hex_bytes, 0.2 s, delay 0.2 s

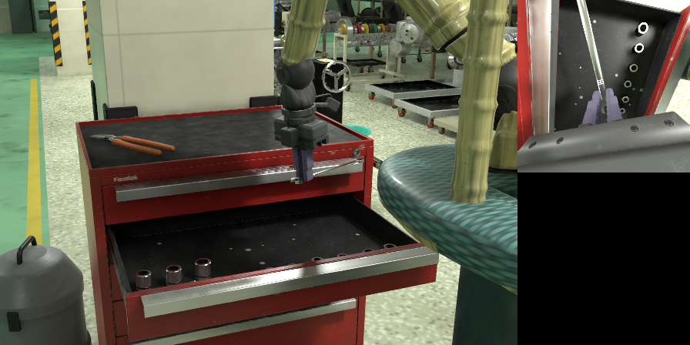R 94 409 1222, 10 99 9, 69 0 -73, 11. Camera 605, 0 31 95, 100 1 0

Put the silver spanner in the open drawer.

7D97FC902800800800FFC
